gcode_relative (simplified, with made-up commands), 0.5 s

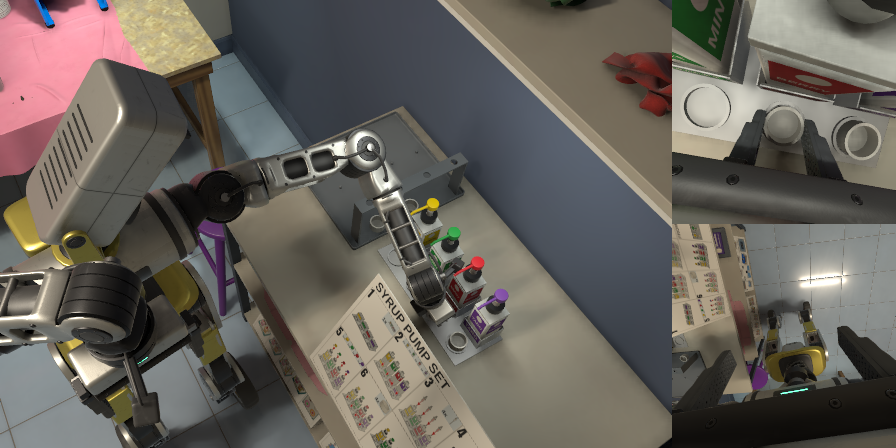R 340 -25 586, 0 0 -100, 0 -100 0, 110. L 362 562 31, 6 34 -94, 99 -16 0, 39. Base. Camera 642 -20 1302, -40 36 -84, 62 78 4

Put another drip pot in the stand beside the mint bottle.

T2 G91 G1 X-1.3 Y-4.1 Z11.1 A0.0 B0.0 C0.0 S53.7
